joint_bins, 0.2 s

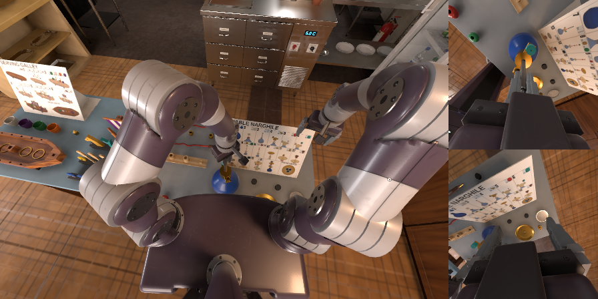R joints 22 -1 27 110 0 37 -1, 378 -318 396, 13 -5 -99, -36 -93 0, 94. L joints -36 10 32 113 0 26 69, 311 8 300, 0 0 -100, 56 -83 0, 13. Torso joints 776. Base. Camera 7 1 935, 49 2 -87, 4 -100 0

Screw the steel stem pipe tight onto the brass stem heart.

128 128 128 128 128 128 128 255 128 128 128 127 128 128 43 0 128 128 128 128
